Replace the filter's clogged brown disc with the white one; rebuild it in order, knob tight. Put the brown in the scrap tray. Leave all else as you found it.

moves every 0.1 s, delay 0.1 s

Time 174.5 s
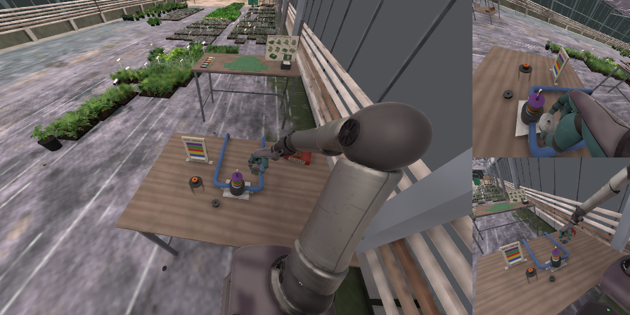C548 R521645363484596478421500561021t516521624i515570625m506545563r490543556l478542551e554537295

R444482501500489501500
R457493500500492501500
R473503500500495501500
R486507499500497500500
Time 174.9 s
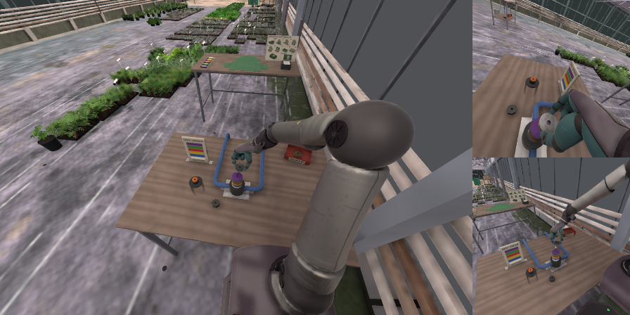C548 R504640363486596476414500551021t516521624i515570625m506545563r490543556l478542551e548537295

R495506499
hold
hold
hold
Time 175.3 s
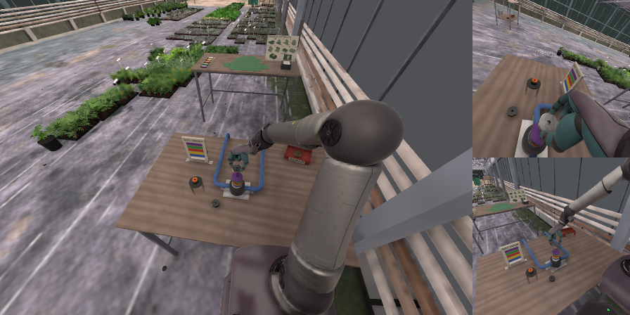C548 R501642363487596476413500549021t516521624i515570625m506545563r490543556l478542551e547538298

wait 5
R502499499
hold
hold
R502502499
R502504499
R502507499
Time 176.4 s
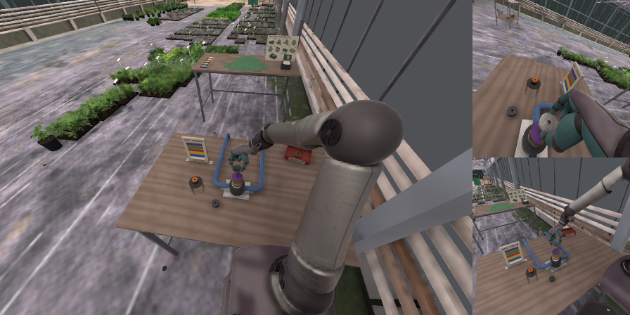C548 R502642363487596476413500549021t516521624i515570625m506545563r490543556l478542551e547538298

R501507499
R501505499
hold
hold
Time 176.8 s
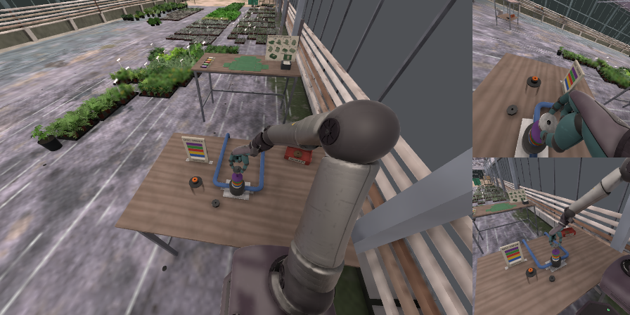C548 R502645363487596476413500549021t516521624i515570625m506545563r490543556l478542551e548539299

hold
R501507499
R501516499
R501524499
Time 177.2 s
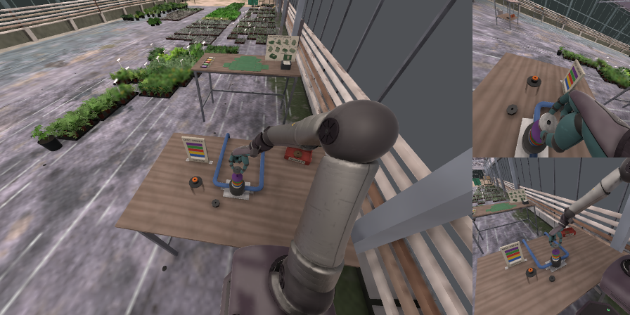C548 R502646364487596476413500549021t516521624i515570625m506545563r490543556l478542551e548539300

R501528499
R500524499
R501518498
R501510498
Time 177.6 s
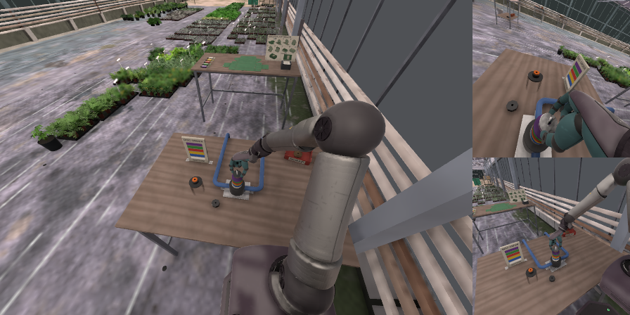C548 R502654363487596476413500549021t516521624i515570625m506545563r490543556l478542551e549542305

Re505504504
R501501499
hold
hold
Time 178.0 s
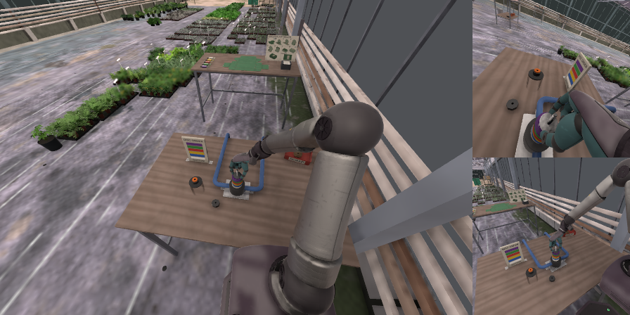C548 R502656363487596476413500549021t516521624i515570625m506545563r490543556l478542551e550543306

hold
R500499499500499501500t501506499i501495499
R500499499500498501500t500501500i500500501
R501499499500499500500t500498500i500502500
R501499499t500495500i500504500
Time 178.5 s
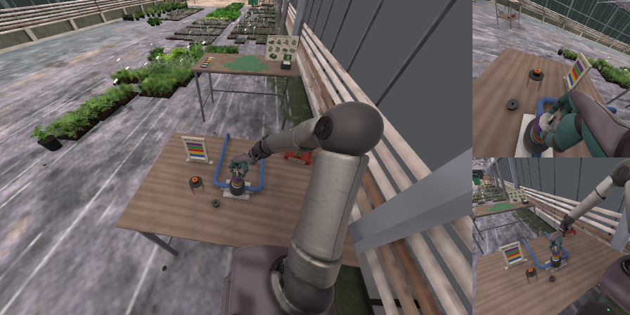C548 R502656363486596476413500549022t516521624i515571625m506545563r490543556l478542551e550544307

R501499499500501500500t500490500i500510499m500499503r500499502l500499501
R501497499i500510500m500500506r500498504l501497503
R501490499m500498507r500499503l500499503
R501482499t500499500m500500506r501497504l501499505
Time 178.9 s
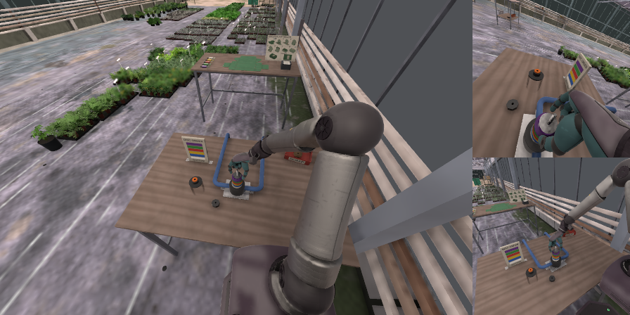C548 R502656363486596476413500549036t516512624i515581625m506544567r490541559l478540553e550544307

R500470499m500500505r500499505
R500461499501500500500r500500505l501499504
R496460498502499499500m500500502
R490465498502497499500t499505500i500495500m500500501r500500502l500500502
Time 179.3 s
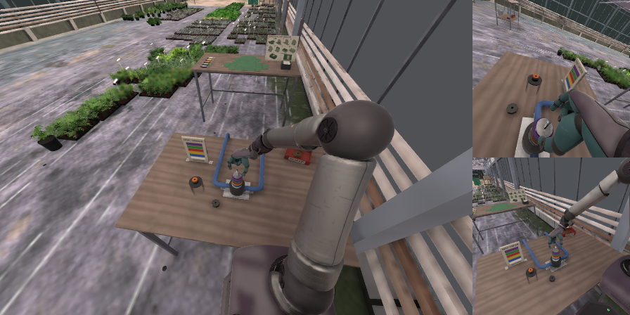C548 R502647363486596476413500549037t516511624i515583625m506544573r490540564l479539558e549540302

R475477497504494499500r500500501
R460488497505492498500i500495500r500500501
R446499496507490498500t500503500i500497500e485502506
R438507496508489497500t500507499i500493499m500500498r500500498l501500498e483506513
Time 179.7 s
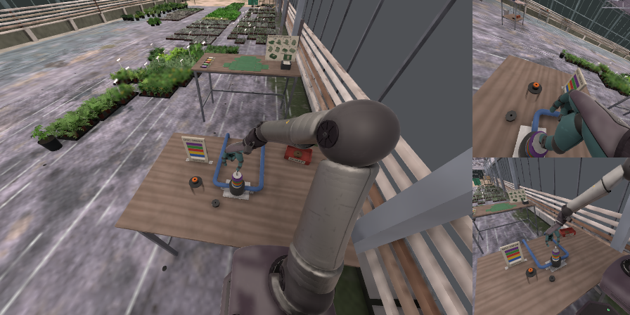C548 R493640363489597480410499543030t515516624i515577625m506544574r490540566l478539560e545537297

R435514496509488497500t500501500i500498500m500500501r500501500l501500500
R434519495509488497500i500501500m500500501r500500501
R434523495509488498500r500500501
R436526495509488498500
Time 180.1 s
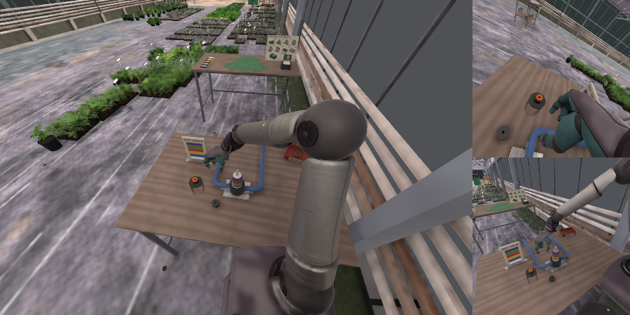C548 R473645363495599487405499531026t515518624i515575625m506544574r490540566l479539559e539540302

R441528495509489498500
R448529495509490498500e464520518
R461527496507492498500
R474522497506494499500
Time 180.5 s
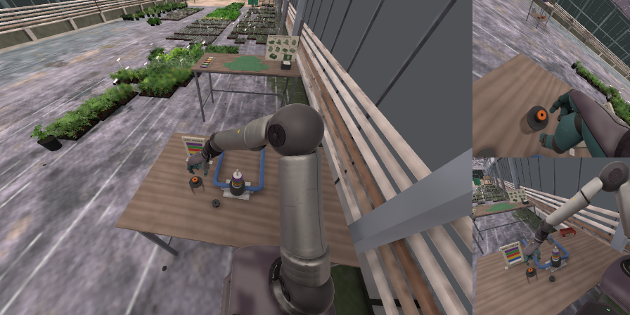C548 R454654362499600496402500519027t515517624i515576625m506544574r490540566l479539559e528546309

R487514498
R495507499502498500500
hold
R500500499
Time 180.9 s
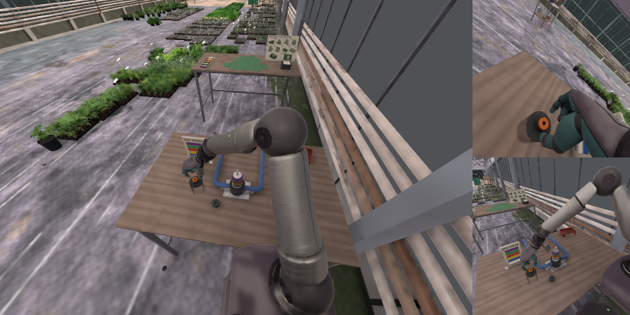C548 R449658362500600500401500515027t515517624i515576625m506544574r490540566l479539559e523549312

hold
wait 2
R501507498
R501514498e493506505
R501520498e492509509
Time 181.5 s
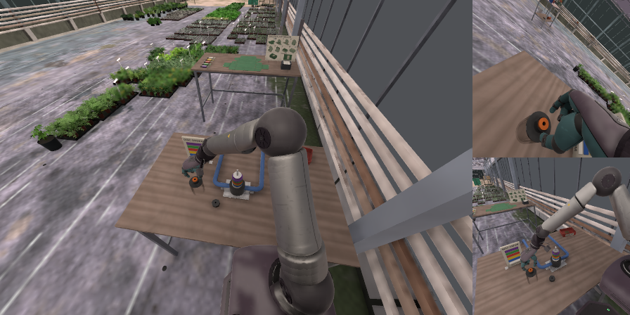C548 R449659362500600500401500515027t515517624i515576625m506544574r490540566l479539559e523549312

R501521498
R500515498
R501508499
hold
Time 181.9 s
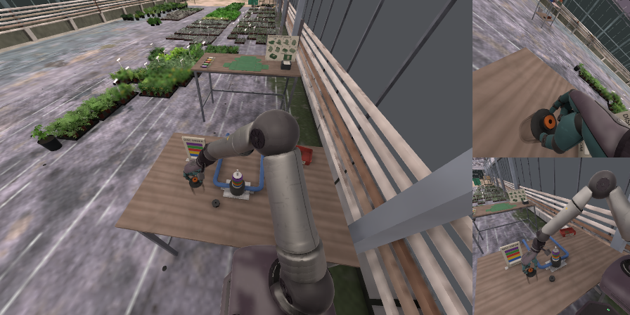C548 R449666361500600500401500515027t515517624i515576625m506544574r490540566l479539559e521552315

R501500499t500507500i500495500
Rt500513500i500488500
hold
Rt500511500i500488500
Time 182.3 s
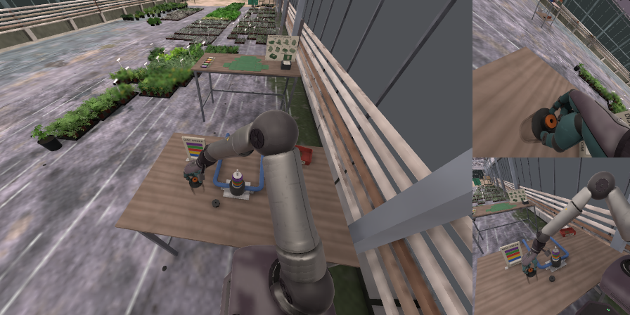C548 R449666362500600500401500515019t515523624i515571625m506544574r490540566l479539559e521553315

Rt500502499i500497499
Rt501510497i502489497m500500497r500500498l500500498
Rt502519493i503482493r500500497
Rt502521493i503481493m500500497r500500497l501500497
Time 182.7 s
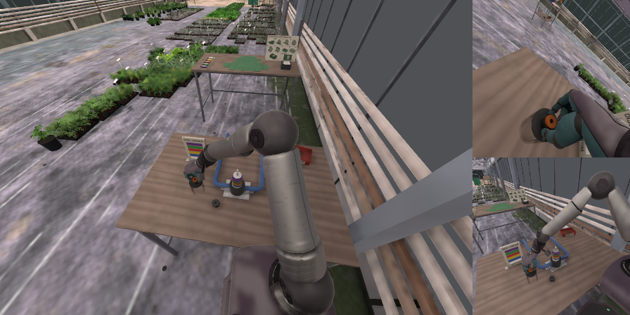C548 R449666362500600500401500515014t515526625i515567626m507544574r490540566l479539559e521553315

Rt502522493i503479493m500500497r500500497
Rm500500497r500500497l501500498
Rm500500497r500500497l500500498
Rm500500497r500500497l500500498
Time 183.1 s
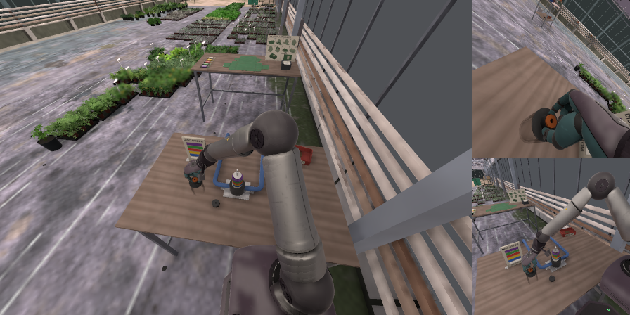C548 R449667362500600500401500515012t515528624i515566625m507544570r490540562l479540556e521553315

hold
Rm500500497r500501497l500501498
hold
R501495499m500500497l500501498
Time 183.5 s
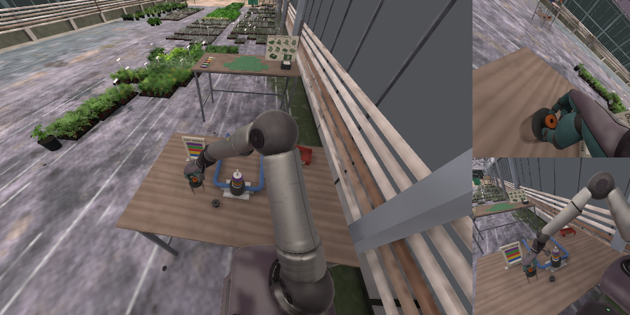C548 R449667362500600500401500515012t515528624i515566625m507544566r490540558l479540553e521553315

R501489499
R503479499500501500500m500501498r499501499l500501499
R506468499500503500500
R514456499500505500500
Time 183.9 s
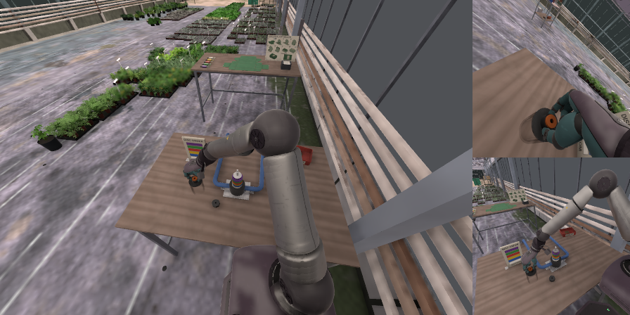C548 R449664361500600500401500515012t515528624i515566625m507544563r490541557l478541552e521551314

R524447499500507500500r500501499l500500499
R534442500500509500500e520469460
R541441500500510500500
R546443500500510500500
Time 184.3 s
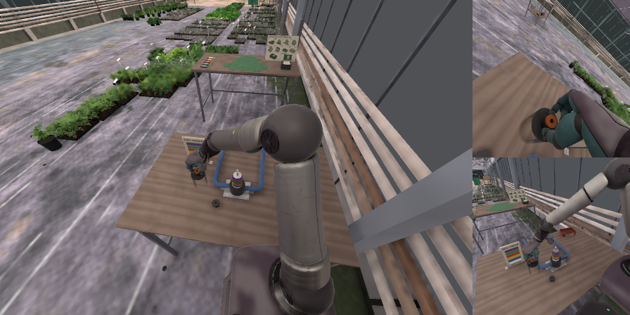C548 R457647362500600500403500523013t515528624i515566625m507545563r490542556l478541551e524543303

R549445500500510500500
R552448500500510500500
R555450500500510500500
R558454500499509500500
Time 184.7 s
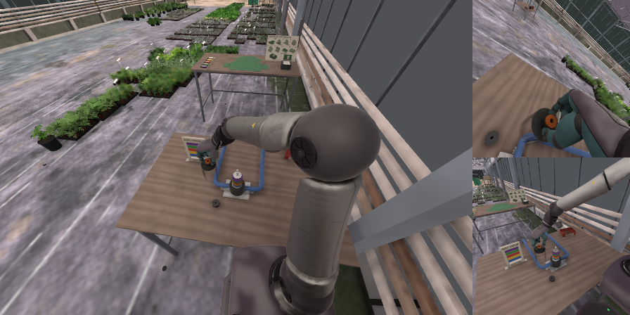C548 R472629362500600501406499534013t515528624i515566625m507545563r490542556l478541551e532534289

R560458500499509500500
R558466500499509500500
R554476500500508500500
R545489500500507499500
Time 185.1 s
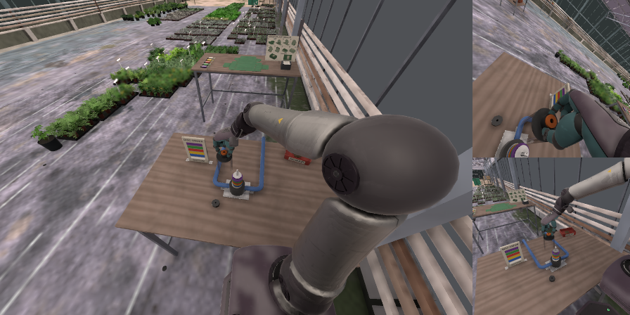C548 R490617363499600500410499543013t515528624i515566625m507545563r490542556l478541551e537530277

R535502500500505499500
R523514499500504499500
R514525499500503500500
R507531499
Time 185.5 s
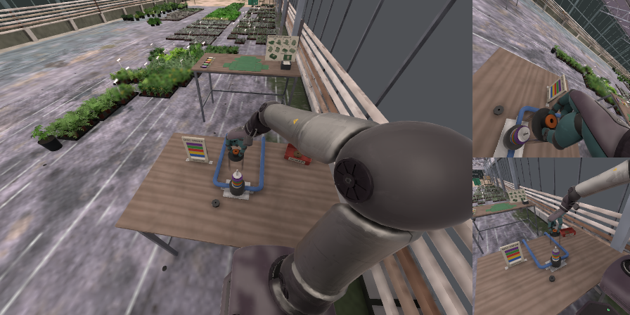C548 R501618363500600500413500549013t515528624i515566625m507545563r490542556l478541551e539529273

R503534499
R501532499
R501529499
R501523499
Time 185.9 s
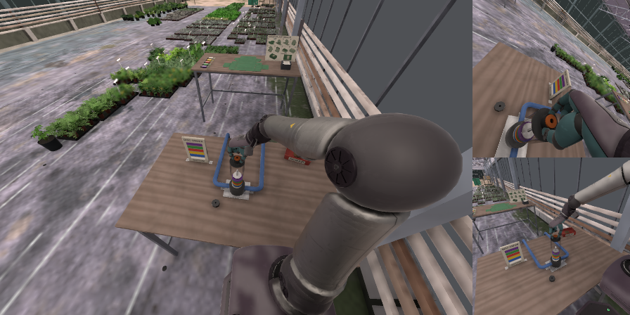C548 R502628363500600500413500549013t515528624i515566625m507545563r490542556l478541551e539530277

R501518498
R501512498
R501507498
hold
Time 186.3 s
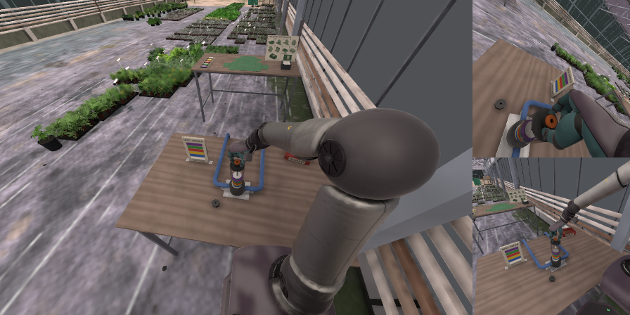C548 R502634363500600500413500550013t515528624i515566625m507545563r490542556l478541551e538531281

hold
hold
hold
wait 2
R501505499
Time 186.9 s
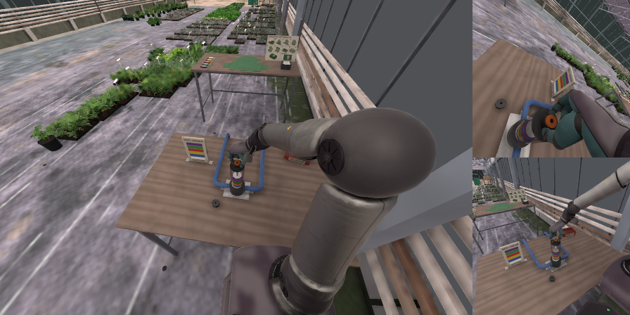C548 R502635363500600500413500549013t515528624i515566625m507545563r490542556l478541551e538531282

R501511499
R500517499
R500518499e504505513
R501516499
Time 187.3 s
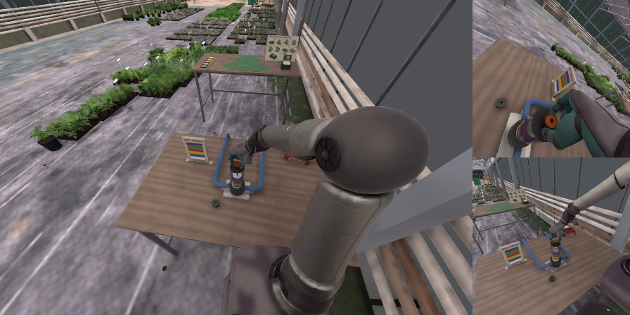C548 R502638363500600500413500549013t515528624i515566625m507545563r490542556l478541551e538532284

R502513499
hold
hold
hold
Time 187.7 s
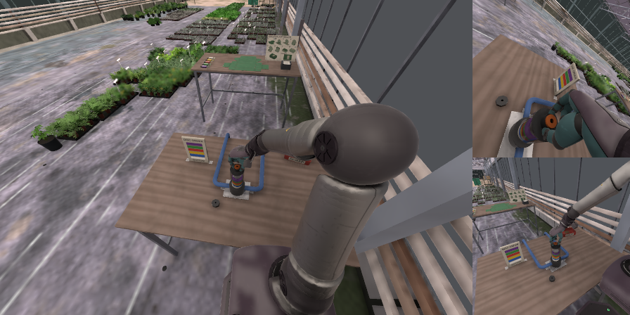C548 R502642363500600500413500550013t515528624i515566625m507545563r490542556l478541551e539533287

hold
R500506499
R500512499
R501518499
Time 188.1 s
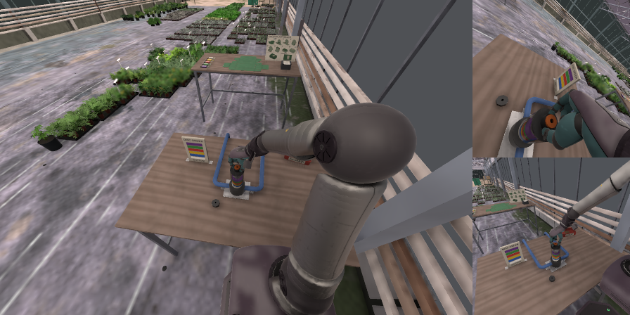C548 R502644363500600500413500549013t515528624i515566625m507545563r490542556l478541551e539533287

R501519499
R501517499
R501519499
R501520499
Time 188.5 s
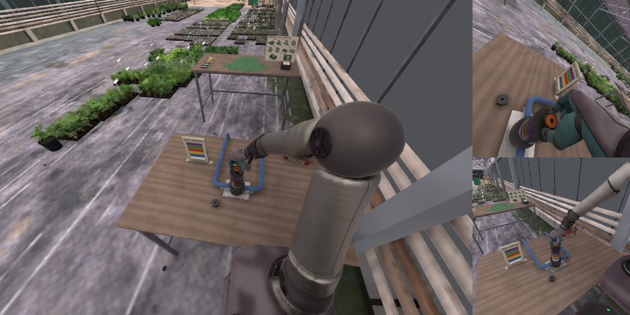C548 R501647364499600501413499550013t515527624i515566625m507545563r490542556l478541551e539534291

hold
hold
hold
R502514499498500499500
R502507499
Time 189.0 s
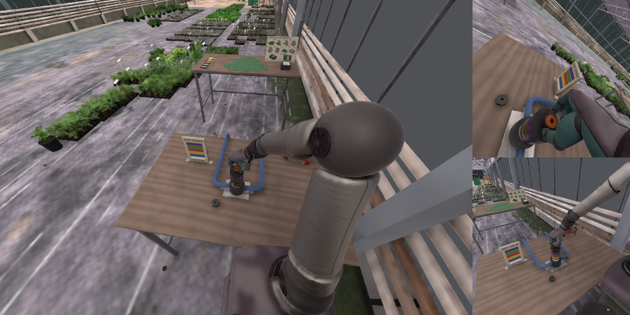C548 R501647364499600501413499550013t515527624i515566625m507545563r490542556l478541551e539534292

R502501499497500499500
R501494499
R501486499499500500500
hold
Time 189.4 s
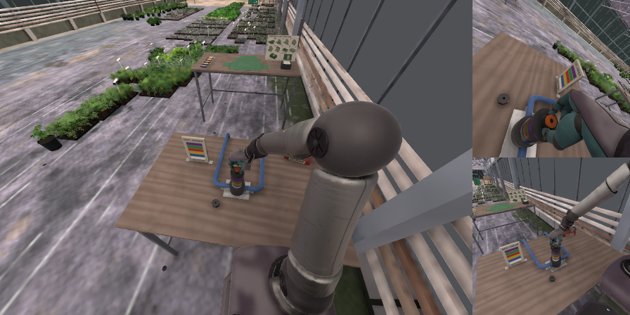C548 R502647363501600498413502550013t514527624i515566625m507545563r490542556l478541551e539534290

hold
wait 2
R502500499
R501502499
R501504499
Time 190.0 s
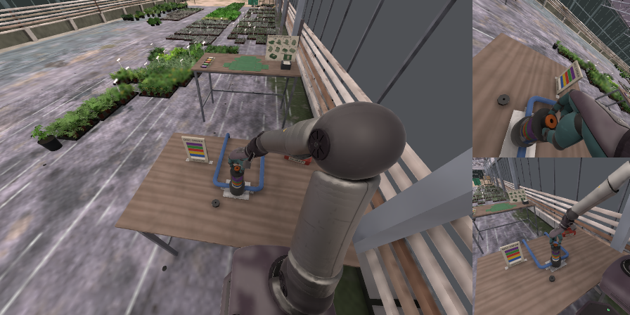C548 R502645363501600498413502550013t514527624i515566625m507545563r490542556l478541551e539534289

R501504498501500501500
R501503498
hold
hold
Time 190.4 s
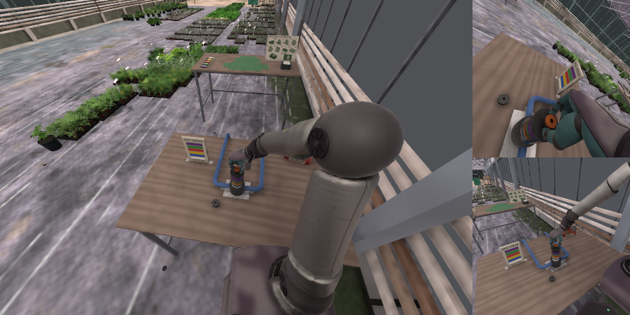C548 R502647363500600498413501550013t514527624i515566625m507545563r490542556l478541551e539534290

hold
R501505499
R501510499
R501512499
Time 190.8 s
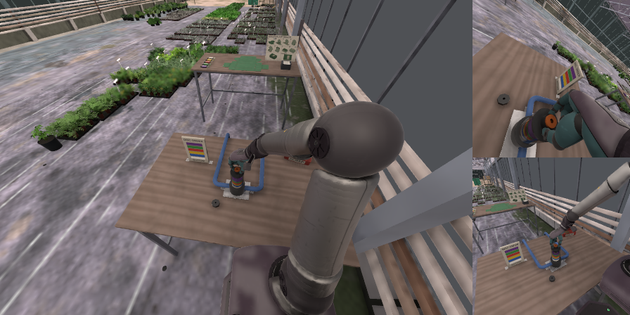C548 R502647363500600499413501550013t514527624i515566625m507545563r490542556l478541551e539534290

R501511499
R501507499
hold
hold
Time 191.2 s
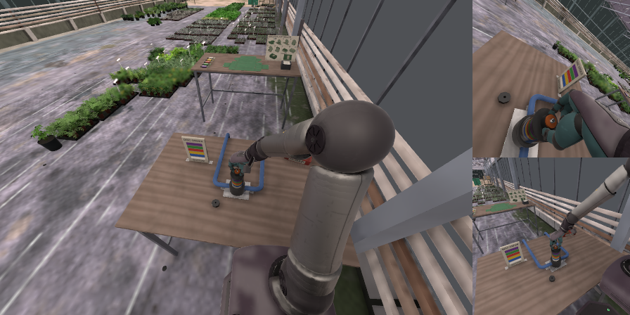C548 R502651363500600499413501550013t514527624i515566625m507545563r490542556l478541551e539535293

hold
R501500499500499500500t502516496i502484495r500501500
R501500499500498500500t501506499i501494499r500501500
R501500499500499500500t500499500i500501500r500499500
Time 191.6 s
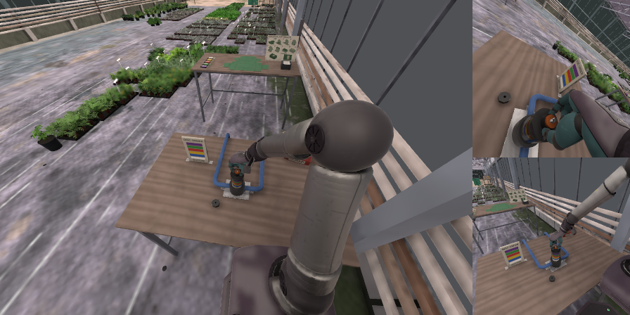C548 R502651363500600499413501549013t514527624i515566625m507545563r490543556l478541551e539536294

R501499499500501500500t500497500i500503500r500499500
Rt500496500i500505500
R501497499t500499500i500502500m500499503r500499502l500499501
R501490499t500493500i500508500m500499505r500498502
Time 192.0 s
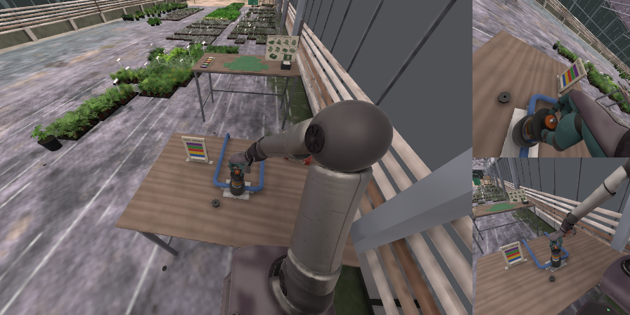C548 R502651363500600498413501549019t514523624i515570625m507545563r490542556l478541551e539536294

R501483499t500491500i500508500m500500506r500499505l501498505
R500475498m500500506l501499504
R498471497500499500500t501496500m499500506r500500503
R492473491500498500500r500500502l500501503
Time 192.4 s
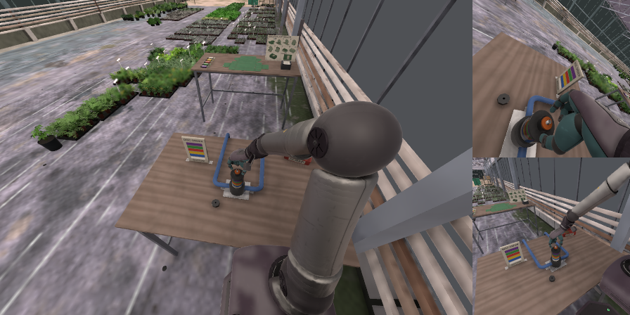C548 R502646363500600499413501550031t514515624i515578625m507544570r490541561l478539555e539534290

R484480484500496500500i500501500m500500503r500500502l500500503
R471493475500494500500r500500502l500500503
R461506468500492500500r500500502
R457520464501491500500r500500502
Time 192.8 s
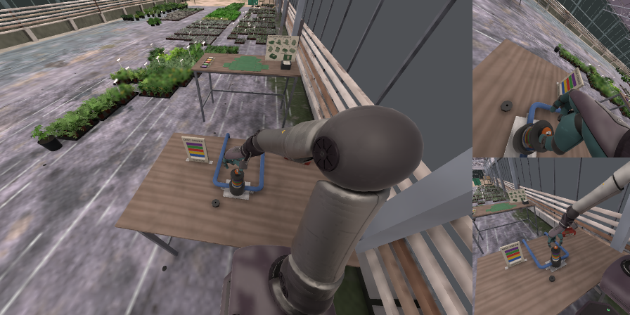C548 R496641358500600499411501546032t515515624i515579625m506544574r490540563l478540558e538532284

R458531464501490500500r500500502l501500501
R463542467501490500500r500500502e495510527
R468550472500490501500
R475557477500490501500
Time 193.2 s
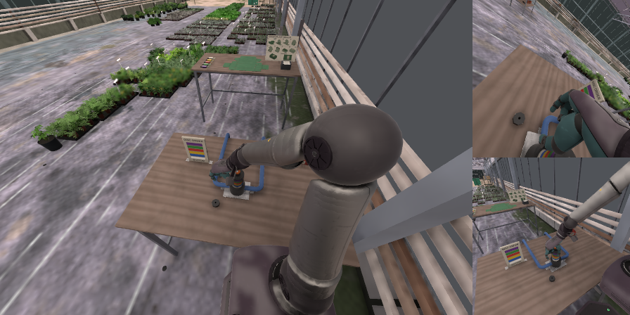C548 R482651348501600499407501536032t515515624i515579625m507544574r490540566l479540559e535533287

R480560482500490501500
R487560486501491500500
R491556490501492500500e516541562
R496546494501493500500
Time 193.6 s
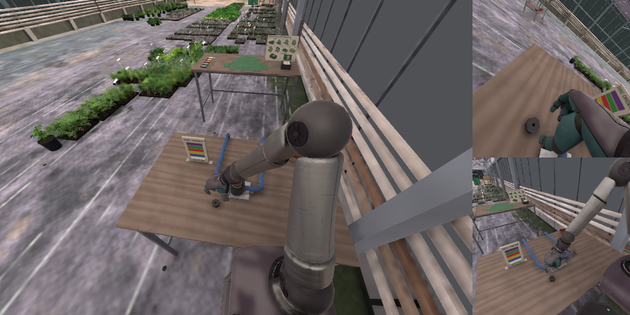C548 R476670342500600500403500526032t515515624i515579625m507544574r490540566l479540559e536542304

R498534496500495501500
R500520498500497501500
hold
hold
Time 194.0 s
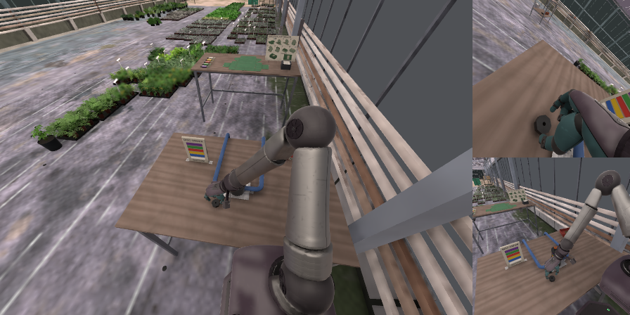C548 R475681341500600499402500520032t515515624i515579625m507544574r490540566l479540559e540552318

hold
hold
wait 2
R500505499
R500512500
